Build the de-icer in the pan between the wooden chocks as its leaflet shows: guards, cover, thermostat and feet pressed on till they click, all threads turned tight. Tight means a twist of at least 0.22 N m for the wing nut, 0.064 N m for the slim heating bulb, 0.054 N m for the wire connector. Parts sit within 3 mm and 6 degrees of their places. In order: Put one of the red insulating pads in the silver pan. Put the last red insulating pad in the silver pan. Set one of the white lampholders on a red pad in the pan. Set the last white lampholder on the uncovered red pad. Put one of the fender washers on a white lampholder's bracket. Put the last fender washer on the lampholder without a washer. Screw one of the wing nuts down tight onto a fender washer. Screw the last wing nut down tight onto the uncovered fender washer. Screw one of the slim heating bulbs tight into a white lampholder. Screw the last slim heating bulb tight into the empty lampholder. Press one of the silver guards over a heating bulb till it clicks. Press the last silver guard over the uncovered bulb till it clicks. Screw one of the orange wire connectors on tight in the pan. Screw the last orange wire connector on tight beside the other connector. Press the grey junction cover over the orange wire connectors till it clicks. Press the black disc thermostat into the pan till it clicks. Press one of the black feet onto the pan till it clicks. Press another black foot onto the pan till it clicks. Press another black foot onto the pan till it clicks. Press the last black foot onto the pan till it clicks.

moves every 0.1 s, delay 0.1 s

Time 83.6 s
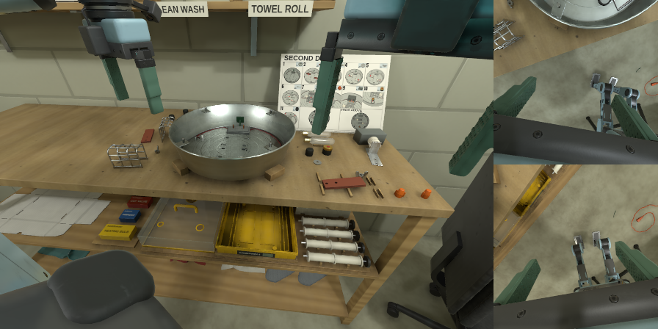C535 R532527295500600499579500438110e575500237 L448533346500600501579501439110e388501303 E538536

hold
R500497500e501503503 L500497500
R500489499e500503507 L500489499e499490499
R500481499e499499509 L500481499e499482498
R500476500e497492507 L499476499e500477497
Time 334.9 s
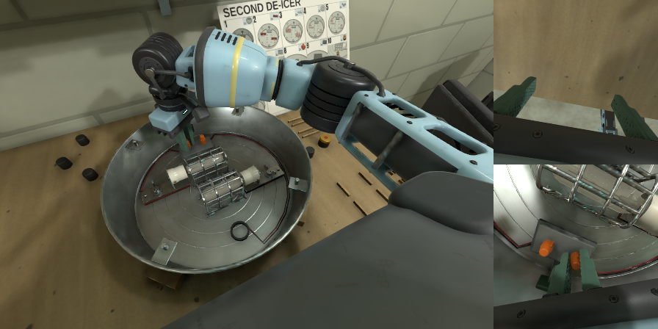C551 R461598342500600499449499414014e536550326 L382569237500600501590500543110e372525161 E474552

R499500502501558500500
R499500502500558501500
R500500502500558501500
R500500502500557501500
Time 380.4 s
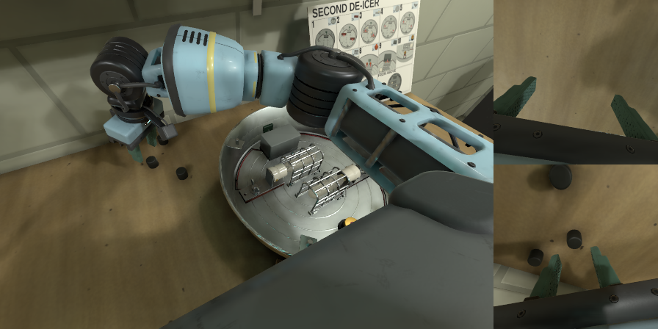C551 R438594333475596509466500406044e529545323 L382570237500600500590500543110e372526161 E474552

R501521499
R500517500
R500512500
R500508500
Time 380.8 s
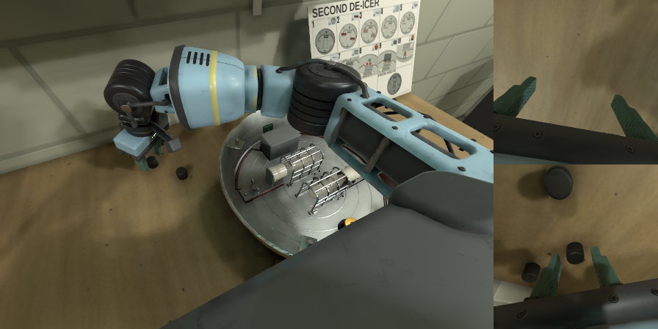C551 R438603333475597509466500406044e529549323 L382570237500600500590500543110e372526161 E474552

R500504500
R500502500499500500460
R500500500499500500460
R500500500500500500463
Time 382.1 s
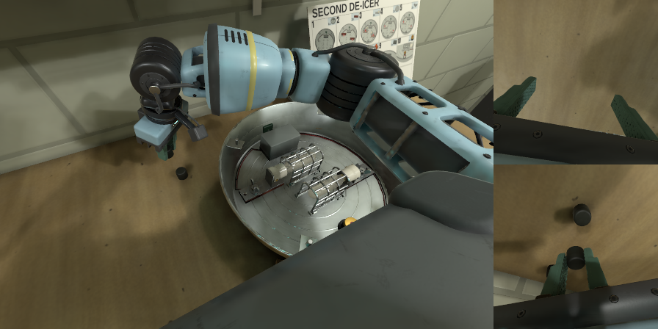C551 R454592332475596509467500406025e545545329 L382570237500600501590500543110e372526161 E474552

R549472497
R550473497
R551479498499499500500e549488497
R552487498500498499500e551492494
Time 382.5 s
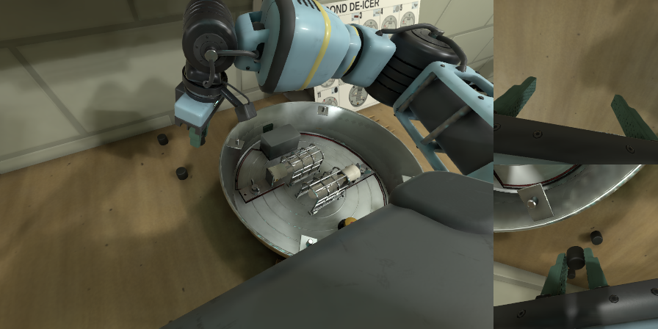C551 R476580331475596509468500405025e565540330 L382570237500600501590500543110e372526161 E474552

R546495498
R537501498
R521502499
hold
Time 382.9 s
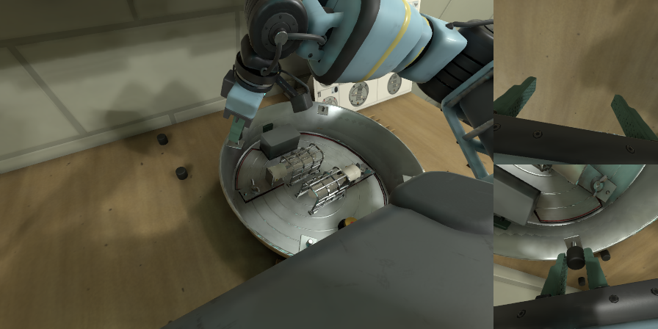C551 R495576330475596509469501405025e585538327 L382570237500600501590500543110e372526161 E474552

R500501500
hold
hold
hold
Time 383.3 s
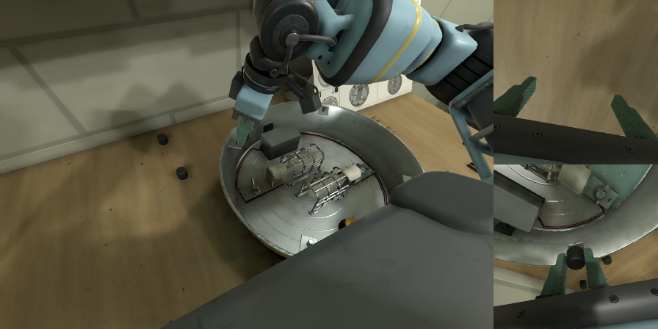C551 R497577329476597508469500405025e586539326 L382570237500600501590500543110e372526161 E474552

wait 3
R495501502499499500500
R490502503498499500500
R492503502
R497502500
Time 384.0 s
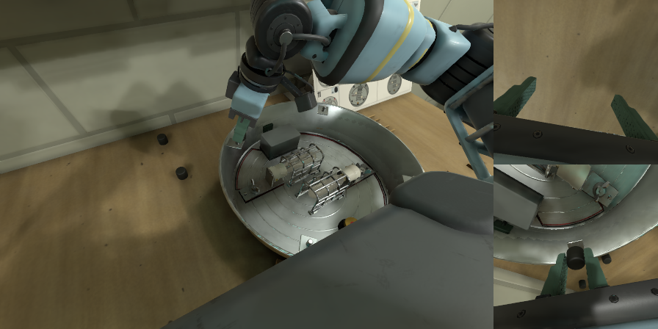C551 R495577330476597506470499405025e584539327 L382570237500600500590500543110e372526161 E474552

R500502500
R500502500
R500502500
R500503500
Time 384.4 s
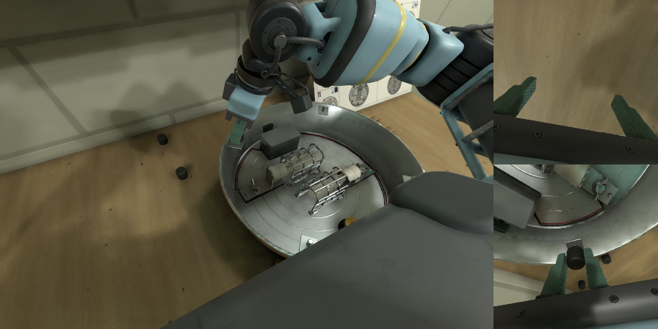C551 R494578330476597506470499405025e583539327 L382570237500600500590500543110e372526161 E474552

R500503500
R500504500
R500505500
hold
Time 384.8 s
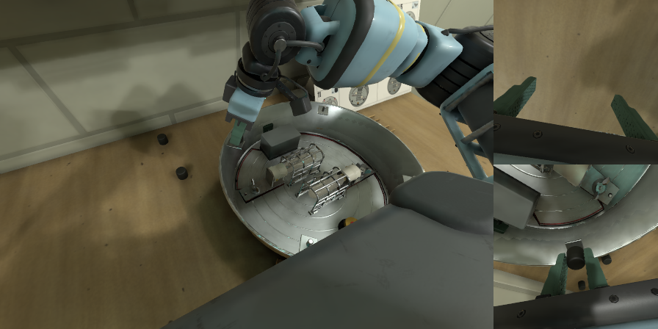C551 R494579330475597506470499405025e584540327 L382570237500600500590500543110e372526161 E474552

hold
hold
hold
R500504500
R500508500
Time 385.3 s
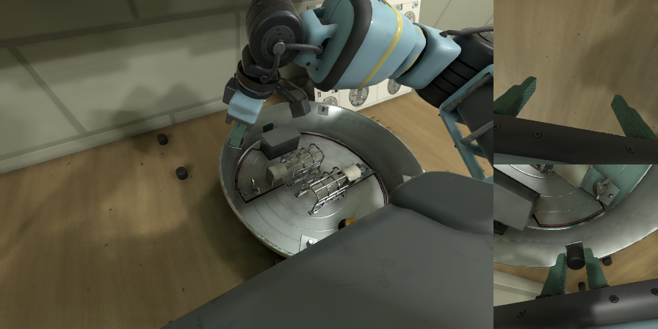C551 R494581330476597506470499405025e584541327 L382570237500600500590500543110e372526161 E474552

R500509500
R500509501
R500512501
R499514501
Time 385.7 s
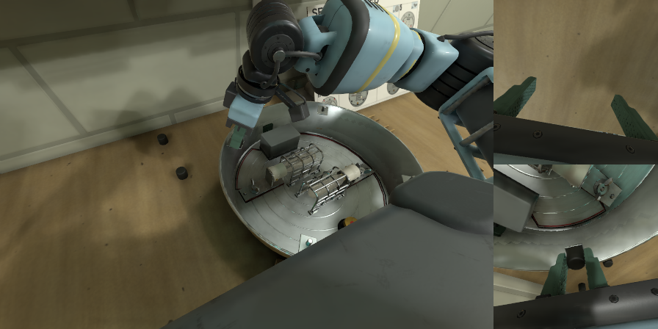C551 R494582331475596507470499404025e584542327 L382570237500600501590500543110e372526162 E474552

hold
R500513501499500498500
hold
R500511501
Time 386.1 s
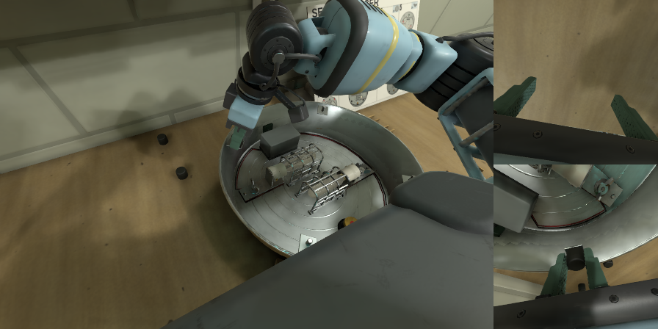C551 R494582331475596507471499404025e584542327 L382570237500600501590500543110e372526162 E474552

R500508500
R501504500
R501501500
R501498500
hold
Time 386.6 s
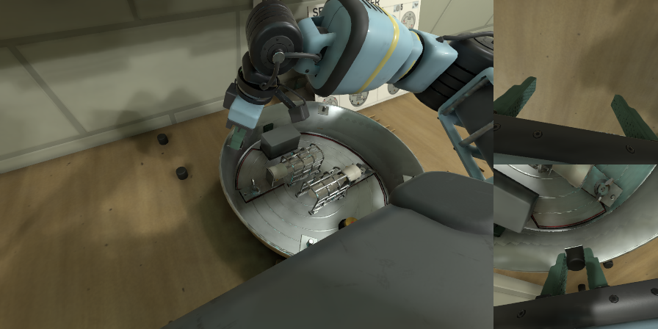C551 R494582330475597507471499404025e584542327 L382570237500600500590500543110e372526161 E474552

hold
hold
R501498500500500500511
hold
hold
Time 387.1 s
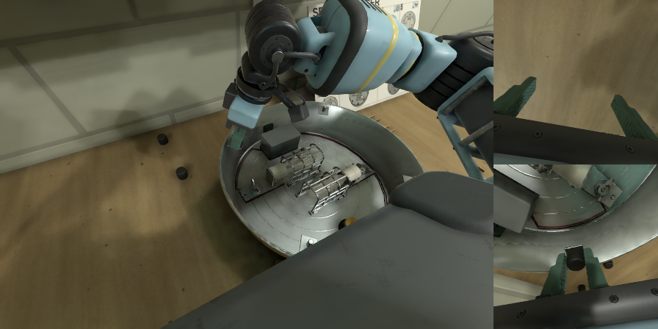C551 R494582330476597506471499404026e584542327 L382570237500600500590500543110e372525161 E474552

hold
R499492501
R497478501
R487478505500500500508
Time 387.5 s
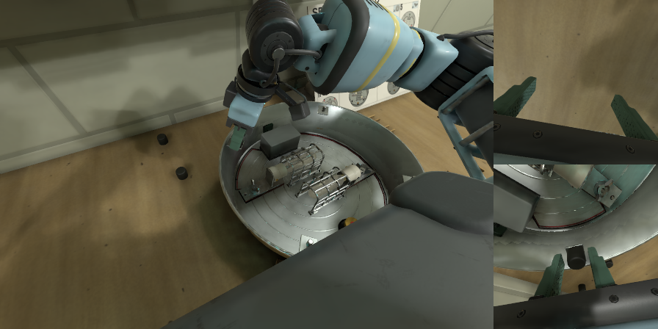C551 R494580330476597506471499404036e583541327 L382570237500600500590500543110e372525161 E474552

R472494511
R461507516499499499500e463497506
R457512517499496499500e457500505
R462511514500488498500
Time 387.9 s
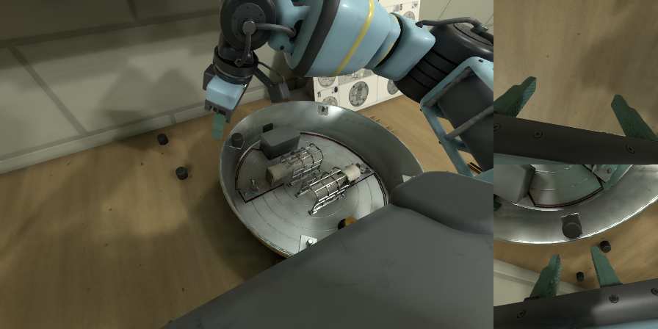C551 R483577335476597505471498404044e572538329 L382570237500600500590500543110e372526161 E474552

R474510509500478495500
R482506506501472494500
R485507505501470494500
R486507505501470494500
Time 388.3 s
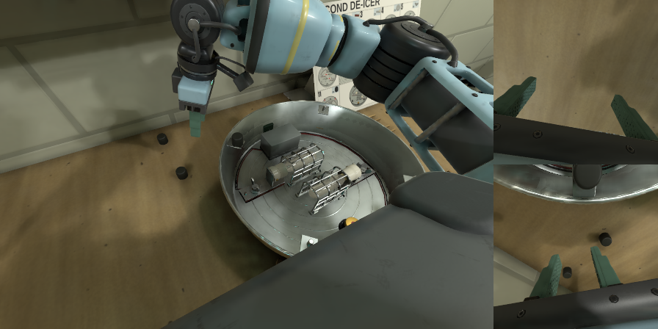C551 R471580340482598499500499400044e556538330 L382569237500600500590500543110e372525161 E474552

R486507506502470493500
R486506507503470494500
R485506507504470494500
R485506507505470495500
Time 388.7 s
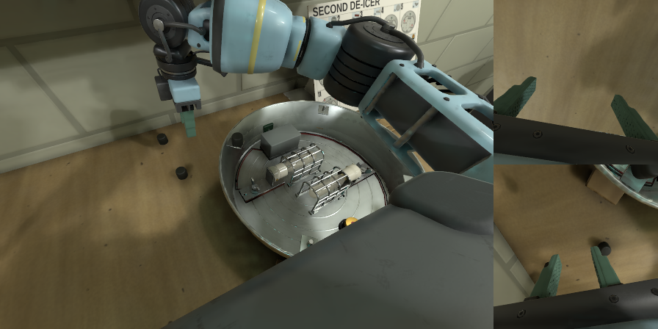C551 R464583342493600495545499411044e543538328 L382569237500600500590500543110e372525161 E474552

R485506507505470495500
R485506508506470496500
R485506508506470497500
R485505508506470497500
